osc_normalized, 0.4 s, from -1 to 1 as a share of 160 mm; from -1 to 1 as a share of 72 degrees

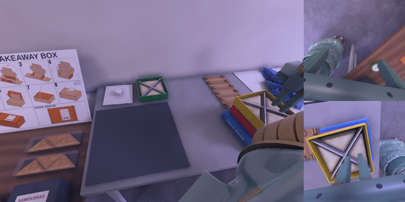R 143 -538 149, 0 0 -100, -92 40 0, 16. L 285 429 155, -1 -1 -100, 100 0 -1, 110. Base. Head -40 46. Camera 180 -52 456, 54 -45 -71, -64 -77 0

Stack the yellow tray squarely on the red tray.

[0.117, 0.013, 0.002, 0.000, 0.001, 0.026, 0.70, 0.000, 0.000, 0.000, 0.000, 0.000, 0.000, -1.00, -0.015, 0.015, -0.020, 0.000, 0.000]
